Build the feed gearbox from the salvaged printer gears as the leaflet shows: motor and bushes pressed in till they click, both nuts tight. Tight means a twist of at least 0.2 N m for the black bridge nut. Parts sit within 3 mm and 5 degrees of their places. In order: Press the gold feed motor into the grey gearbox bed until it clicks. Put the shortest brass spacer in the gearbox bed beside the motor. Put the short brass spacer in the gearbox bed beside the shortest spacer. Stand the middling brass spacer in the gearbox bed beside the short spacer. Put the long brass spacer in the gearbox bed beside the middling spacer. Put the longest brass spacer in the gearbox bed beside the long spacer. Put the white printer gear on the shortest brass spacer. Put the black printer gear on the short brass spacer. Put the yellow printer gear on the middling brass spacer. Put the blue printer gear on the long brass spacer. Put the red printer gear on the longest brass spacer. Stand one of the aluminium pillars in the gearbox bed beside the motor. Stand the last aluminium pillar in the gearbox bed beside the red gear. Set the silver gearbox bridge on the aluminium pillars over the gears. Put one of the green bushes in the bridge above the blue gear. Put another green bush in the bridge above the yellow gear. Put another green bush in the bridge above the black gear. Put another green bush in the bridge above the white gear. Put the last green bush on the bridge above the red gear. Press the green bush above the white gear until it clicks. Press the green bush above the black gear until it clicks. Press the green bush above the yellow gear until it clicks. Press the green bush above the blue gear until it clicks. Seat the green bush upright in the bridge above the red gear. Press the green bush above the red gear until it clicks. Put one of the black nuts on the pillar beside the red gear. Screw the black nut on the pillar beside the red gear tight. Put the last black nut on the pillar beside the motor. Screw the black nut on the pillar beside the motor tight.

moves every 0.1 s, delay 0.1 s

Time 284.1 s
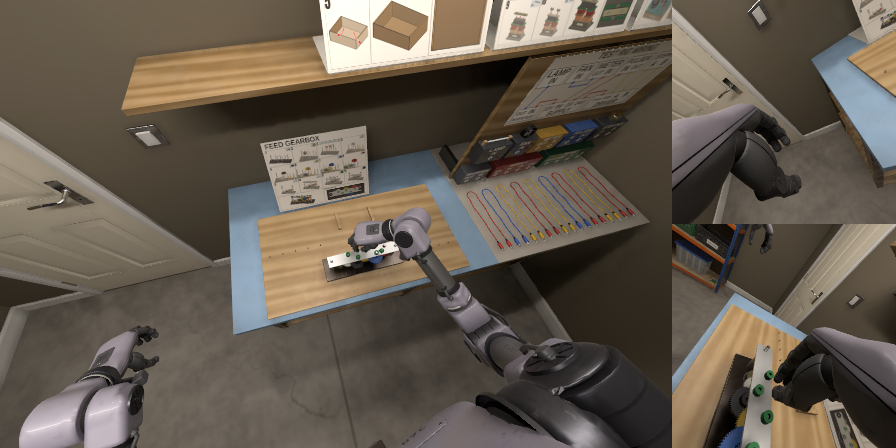C562 R519678322489599503401489507003t515536624i521553626m505556625r489541566l473538560e586651253 L381667249499600500549500413044t515482624i523424626m505424625r487424622l466423609e424639154 E471562

R484504497499496493500t500505500m500496500
Rt500503499i500498499m500498499
R499501500500499499500t501512496i499493497m500495497r500500499l500500498
Rr500500497
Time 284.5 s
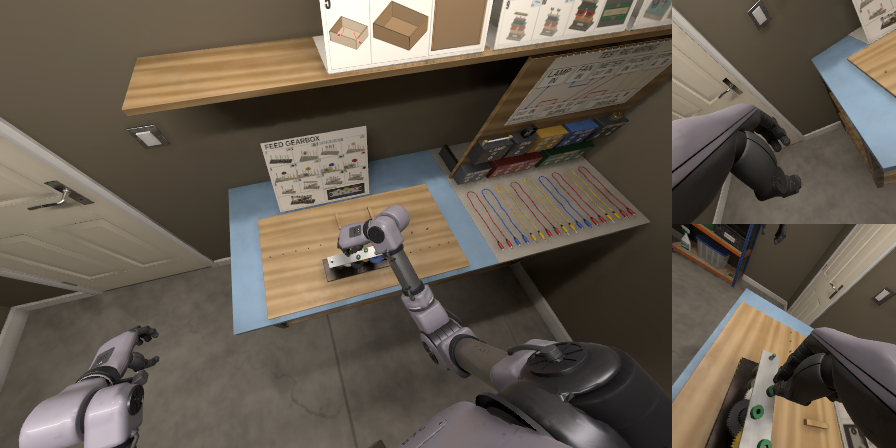C562 R512680320500600500400500502000t515540625i521552626m505551625r489541566l473538560e567654252 L381667249500600500549500413044t515482624i523424626m505424625r487424622l466423609e424638154 E471562

Rt501504499i500497499m500499500l500500497
R501503500t501503499r500500497
R501507500r500500497l500500498
R501510500l500501498
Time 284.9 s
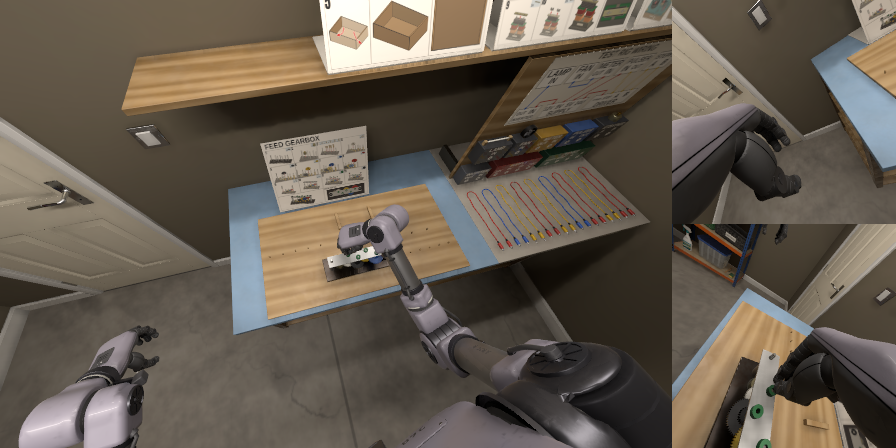C562 R512681321500600500400500501000t515542624i521552626m505550625r489541563l473538557e566654252 L381667249500600500549500413044t515482624i523424626m505424625r487424622l466423609e423638154 E471562

R500510500r500501498
R500511500
R500513500
R500513500r500500501
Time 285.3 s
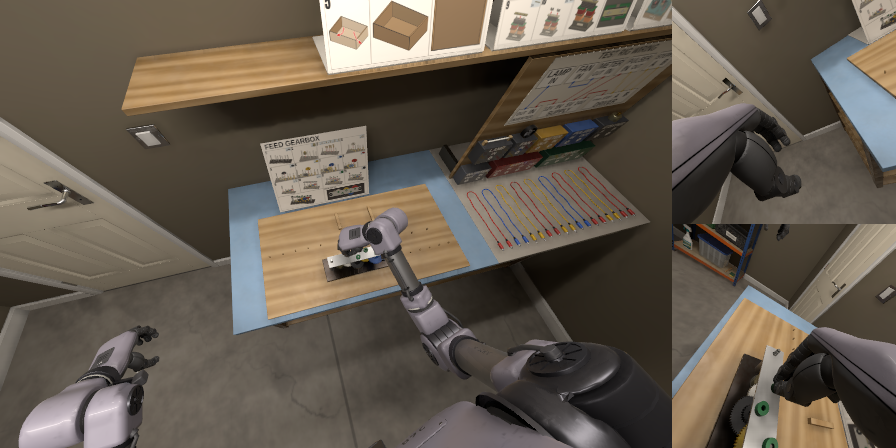C562 R512685321500600500400500501000t515541624i521551626m505550625r488541560l473539555e567654251 L381667249500600500549500413044t515482624i523424626m505424625r487424622l466423609e423638154 E471562

R501516500t501510497i500495498m500498499
R502516500t502520492i499491496m500493496
R503516499t504529487i499487494m500489494r500500498l500500498
R503511499i499486494m500490494
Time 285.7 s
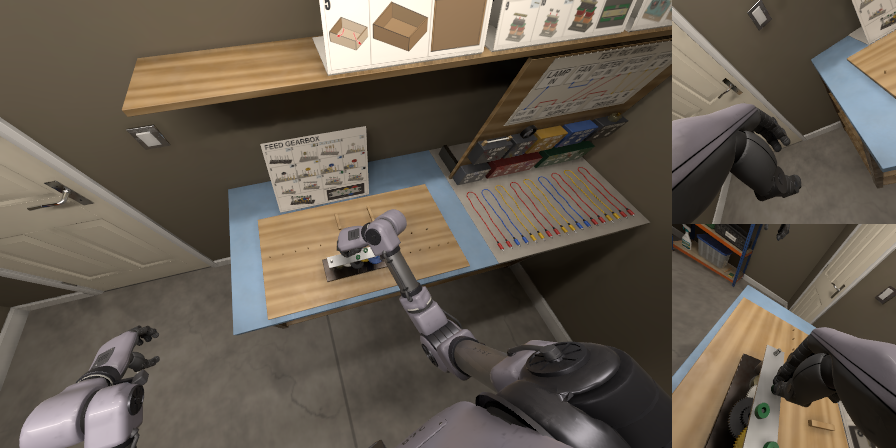C562 R511686321499600501400499501000t514541624i521549625m505548624r488541561l473539555e566654251 L381667249500600500549500413044t515482624i523424626m505424625r487424622l466423609e424639154 E471562

R503504499i499484493r500501497
R503497499r500501497l500501498
R502491499
R511490498t503517493i499491496m500496498
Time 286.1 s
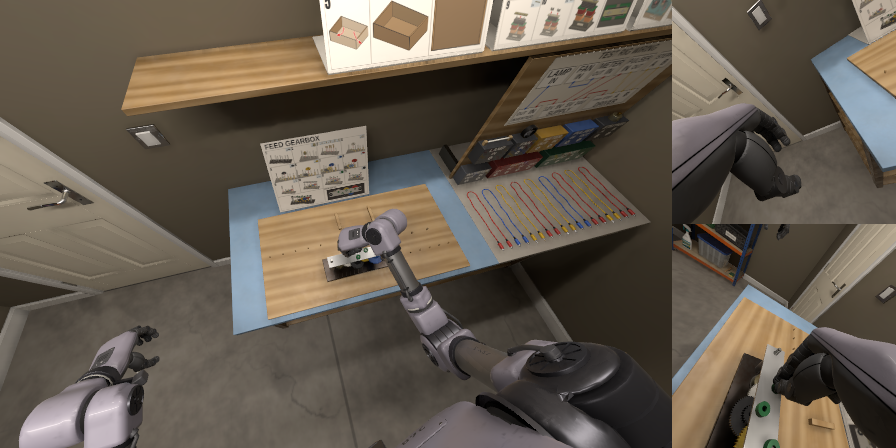C562 R512685321500600500400500501000t514543624i521550625m505547623r488542558l473539553e567654251 L381667249500600500549500413044t515482624i523424626m505424625r487424622l466423609e423638154 E471562

R527494494r500500501
R530501492l500500501
R516506495t503520491i499489495m500493496
R502510499t503521491i499488495
